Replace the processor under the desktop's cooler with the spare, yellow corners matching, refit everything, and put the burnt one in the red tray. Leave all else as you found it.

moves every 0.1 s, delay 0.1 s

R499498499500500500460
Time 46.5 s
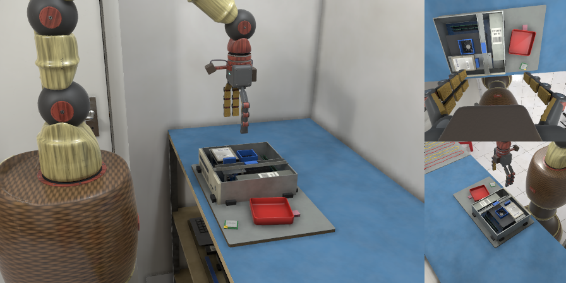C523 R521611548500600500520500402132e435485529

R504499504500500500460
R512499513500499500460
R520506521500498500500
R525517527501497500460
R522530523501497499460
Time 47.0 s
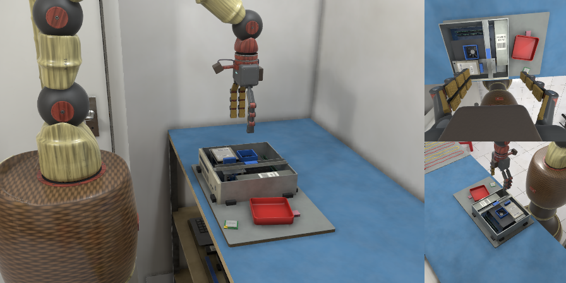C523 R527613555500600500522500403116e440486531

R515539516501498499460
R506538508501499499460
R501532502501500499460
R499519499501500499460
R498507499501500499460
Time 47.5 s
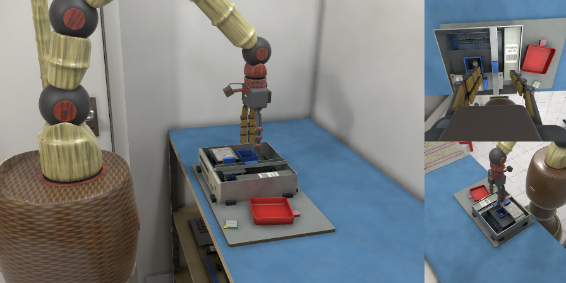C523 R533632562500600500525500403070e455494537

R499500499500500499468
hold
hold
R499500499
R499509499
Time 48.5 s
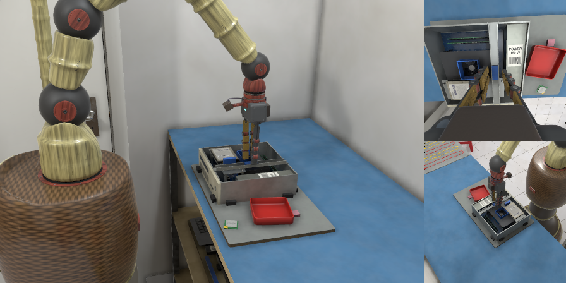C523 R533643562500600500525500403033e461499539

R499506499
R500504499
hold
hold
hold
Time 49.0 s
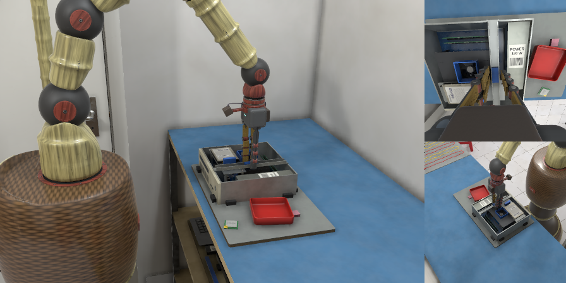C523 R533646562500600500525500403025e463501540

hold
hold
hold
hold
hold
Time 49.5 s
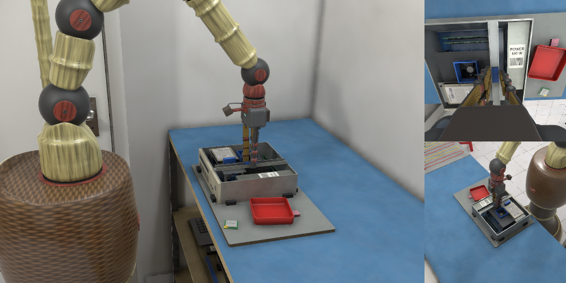C523 R533646562501600500525500403020e463501540

R498497498
R497497497
hold
hold
R497494497
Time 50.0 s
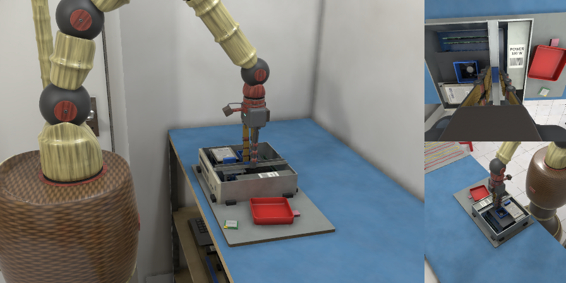C523 R533646562501600500525500403020e463500540

R497491497
R497488497
R497485497
R499489498
R501492500
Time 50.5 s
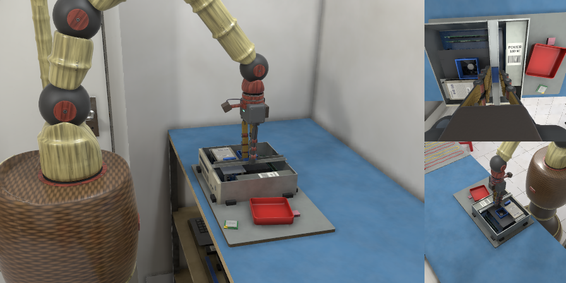C523 R532642561501600500525500403020e460499539

R502492501
R500492500
R499494499
hold
hold
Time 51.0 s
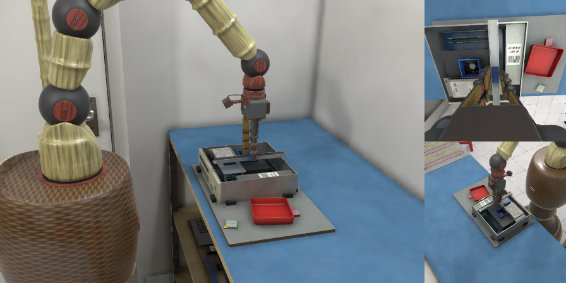C523 R533639562500600500525500403020e459498539

hold
hold
hold
R501496487
R503494474
R506495461
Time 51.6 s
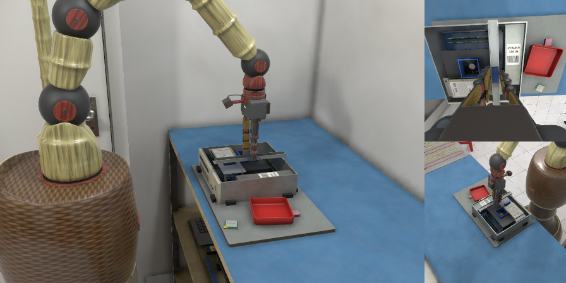C523 R533639560500600500525500403020e459498538

R507497454
R508498450
R509499448
R509500448
R509502448
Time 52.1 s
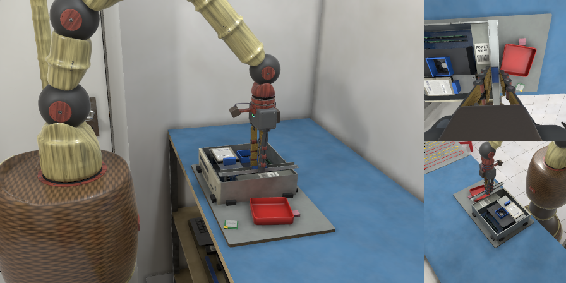C523 R538638536500600501525501403020e461497528

R509503448
R508505448
R508507449
R508510450
R508515451
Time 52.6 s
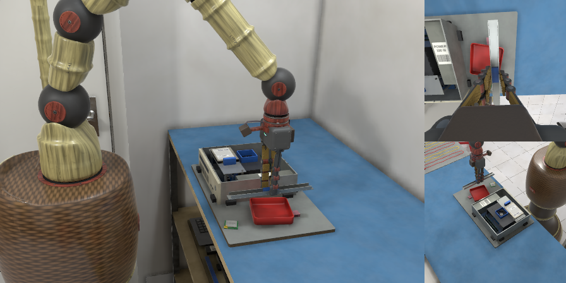C523 R543641509500600501525501403020e466501516

R508519453
R507526458
R506532465
R503535477
R501533488
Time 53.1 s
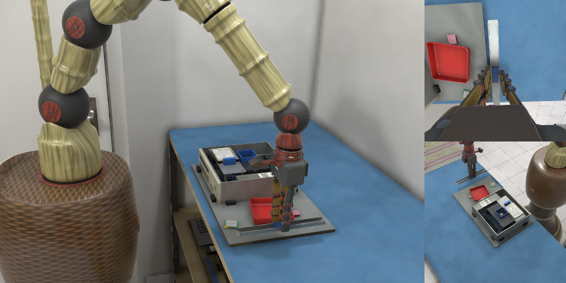C523 R548654485500600501525501403020e476510503

R500524497
R499514500
R499504501500500500500
R499500501
hold
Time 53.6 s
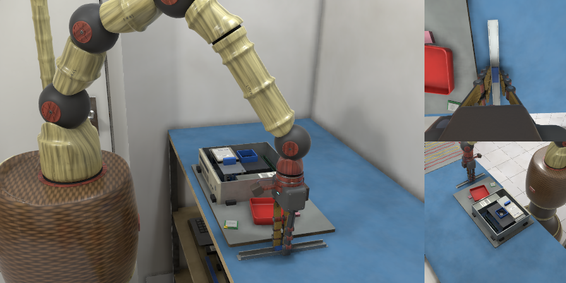C523 R548666481500600500525500403020e481517500

hold
hold
hold
R498499501500500500513
hold
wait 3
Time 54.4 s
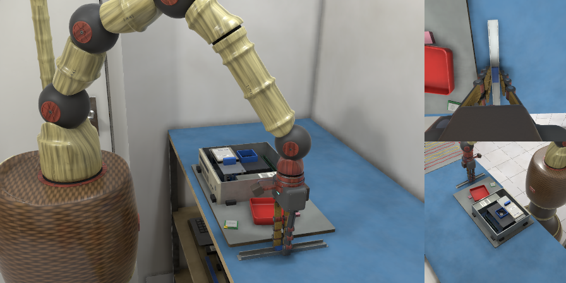C523 R548666481500600500525500403021e482518500

hold
hold
hold
R500494500
R500485500
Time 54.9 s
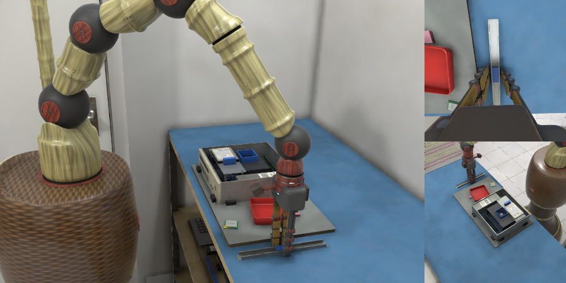C523 R548666481500600500525500403033e482518500

R498474503500500500491
R496465507
R494460515
R490459525
R487463535
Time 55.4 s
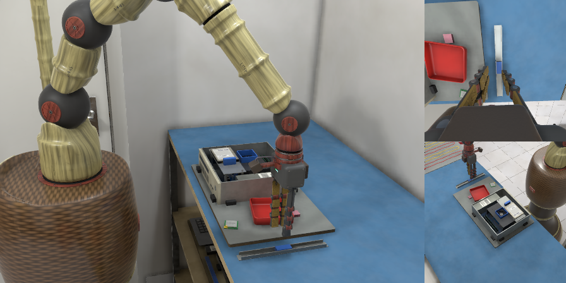C523 R547651486500600500525500403033e475509504

R484470541
R483477545
R482482547
R481486549
R481489550
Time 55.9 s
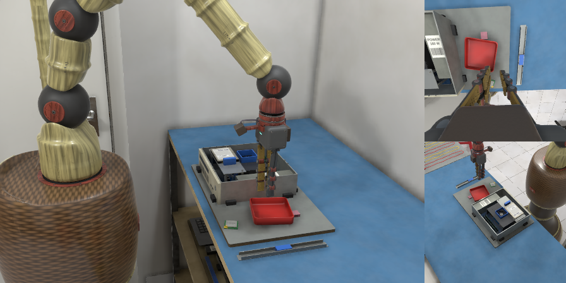C523 R538638508500600500525500403024e462498515

R481491550
R481493549
R480495549
R480496550
R481497550
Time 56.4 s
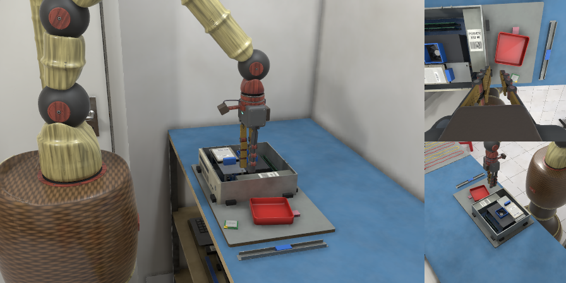C523 R528634535500600500525500403024e452493526

R481498550
R481501548
R482503546
R485507539501500500500
R489512528
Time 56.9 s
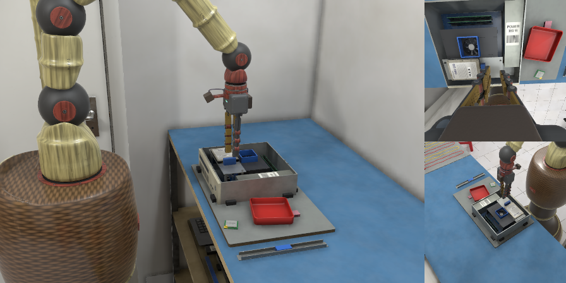C523 R519635561500600500525499403024e447492535

R493512515
R497505506
R499500500
hold
hold
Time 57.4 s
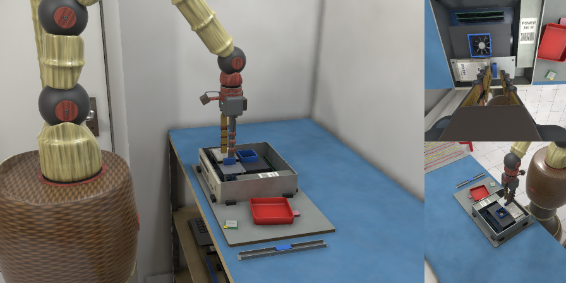C523 R516639567500600500525500403024e448493539

R499505500
R500510500500500500483
R500511499
R500508499
hold
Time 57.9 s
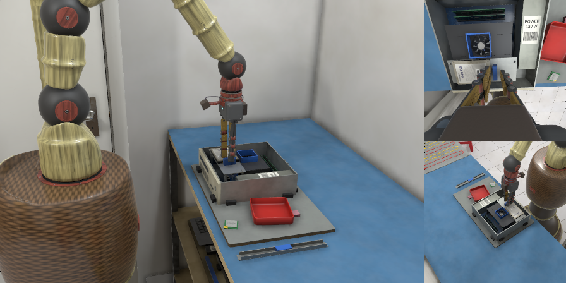C523 R517643567500600500525500403024e451495540

hold
R499498499
hold
hold
hold
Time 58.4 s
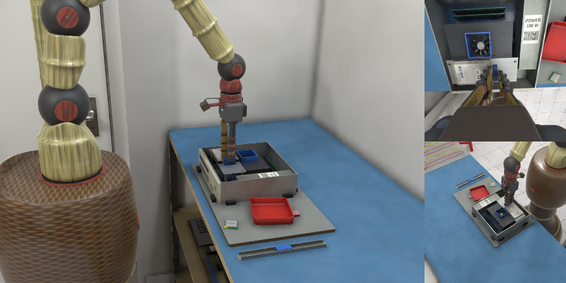C523 R516644567500600500525500403012e452496541

R499495499
R499491499501499500504
R500486499
R499481499
R496472505
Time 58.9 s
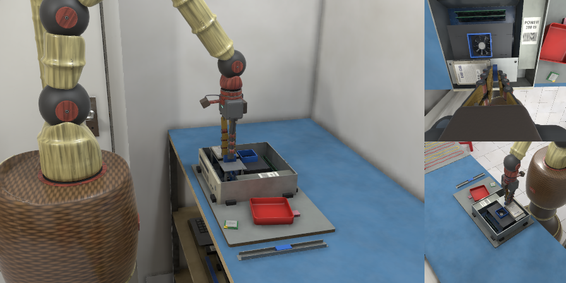C523 R517640567500600500526500403011e450494540

R493465513
R487470528
R481482540
R477492547
R477497549
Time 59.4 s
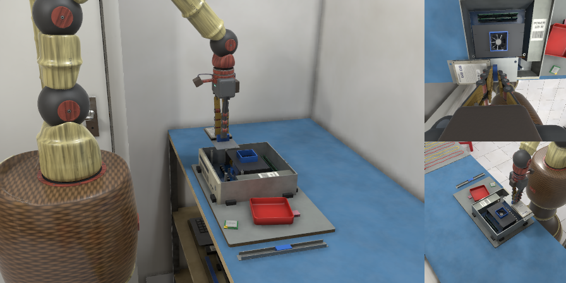C523 R510628581501600500525500403011e441490541

R477499548
R477501547
R478507546
R478515544
R480525539
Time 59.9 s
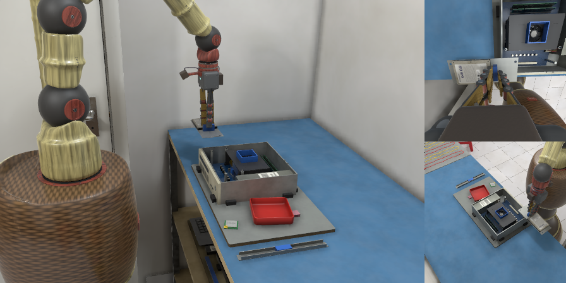C523 R498631607501600500525500403011e439492551

R484534534501500500500
R488542525
R491546516
R494545508
R497539503
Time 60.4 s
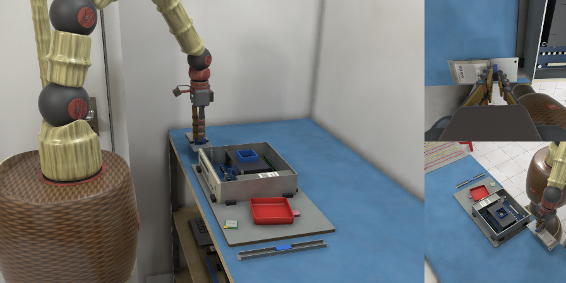C523 R491652622500600499525499403011e445502568

R499526500
R499514498
R499504498
hold
hold
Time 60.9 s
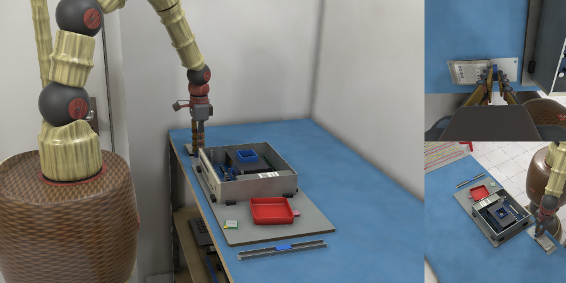C523 R491663622500600501525501403011e449509574

hold
R500499499500500500512
hold
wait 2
R499499499
hold
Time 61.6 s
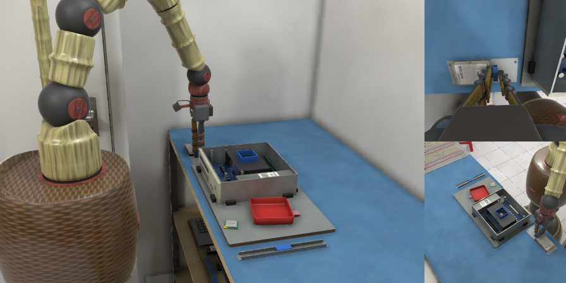C523 R491663622500600501525501403021e450509574

R499497499
R499492499
R500484498500500500540
R502472496500500500540
R506463492500500500540
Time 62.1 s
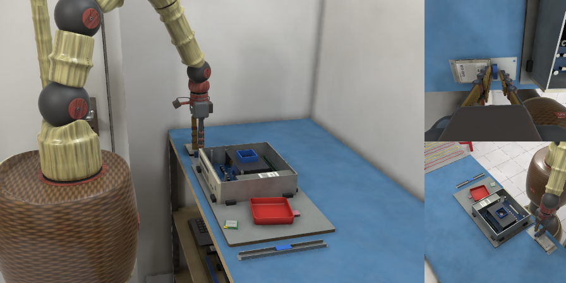C523 R491659622500600501525501403024e449507572

R514460483500500500540
R522464473500500500540
R529471467500500500540
R533479464499500500534
R534486462
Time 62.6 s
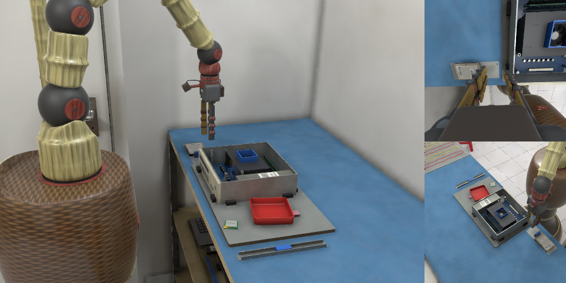C523 R502641610500600501525501403046e446498560

R535489462
R535492461
R535495461
R533498461
R531501464
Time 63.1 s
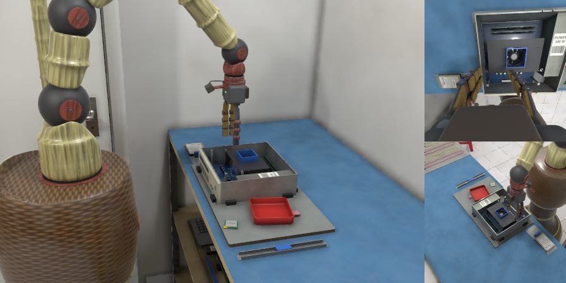C523 R521637590500600501525501403068e452497550

R525507472
R516510481
R507507490
R502501497500500499500
R499499499
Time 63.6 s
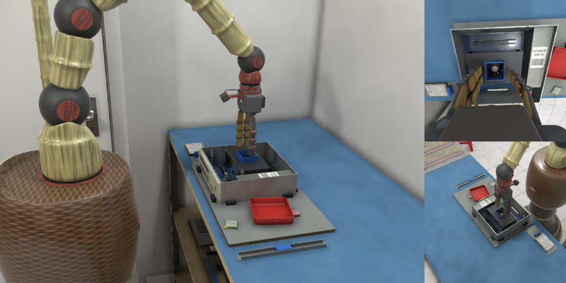C523 R531641579500600501525500403068e460500547

hold
hold
hold
hold
R500498500
hold
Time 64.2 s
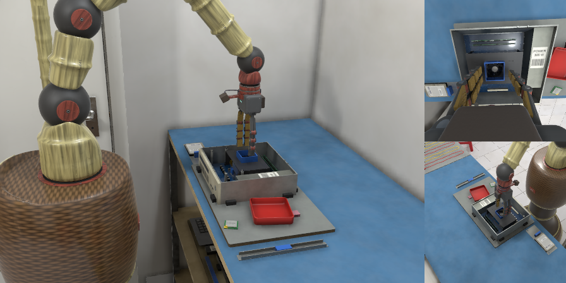C523 R531641579501600501525500403068e460500547

hold
hold
R499505499
R499511499
R499512499
R499508499500500500483
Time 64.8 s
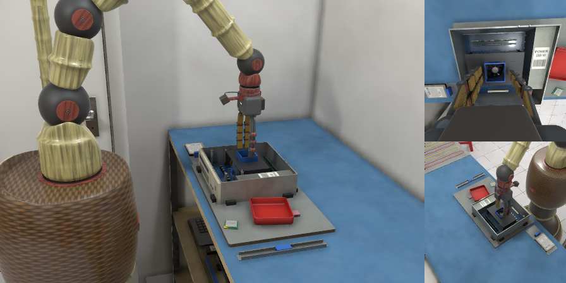C523 R531643580500600501525500403068e461502547

R499506499
R499504499
hold
hold
hold
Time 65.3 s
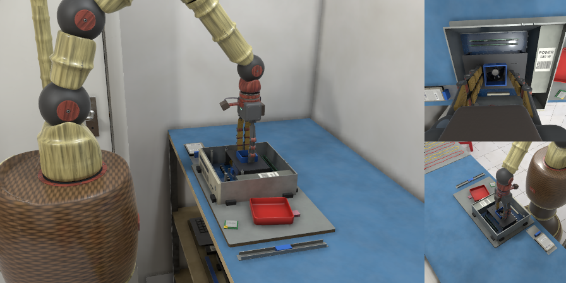C523 R531647580500600500525500403066e463503548

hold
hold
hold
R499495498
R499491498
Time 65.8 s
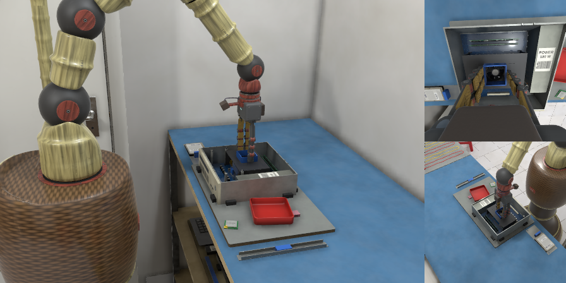C523 R531647580500600500525500403054e463503548

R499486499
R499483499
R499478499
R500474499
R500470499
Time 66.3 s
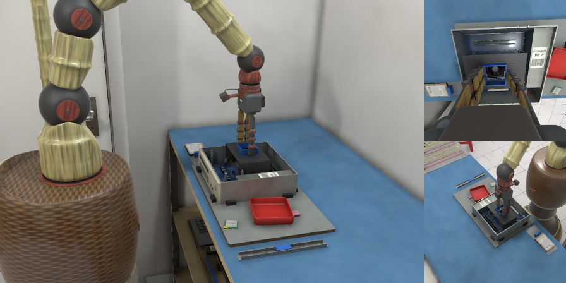C523 R531639580501600500525500403054e459500547

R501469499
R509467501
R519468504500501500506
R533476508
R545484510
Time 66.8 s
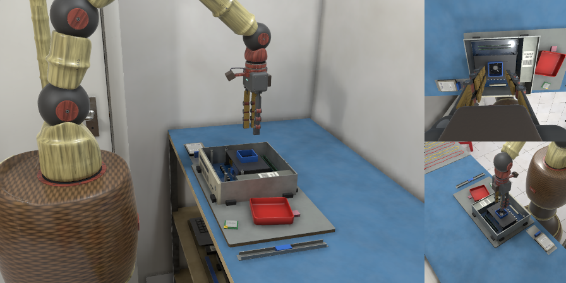C523 R537622581501600501524500403051e455496544

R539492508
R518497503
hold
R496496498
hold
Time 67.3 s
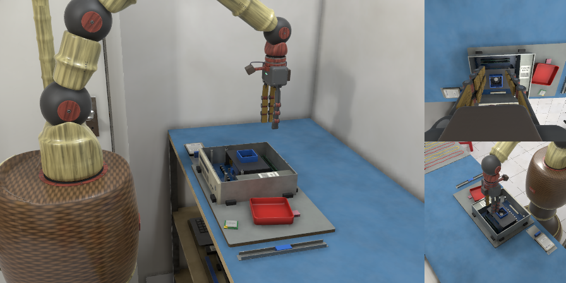C523 R550620584500600500524500403051e464500547

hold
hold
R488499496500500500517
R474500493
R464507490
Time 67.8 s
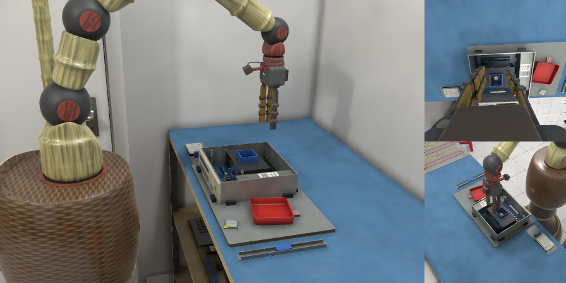C523 R547620584500600500524500403051e462500547

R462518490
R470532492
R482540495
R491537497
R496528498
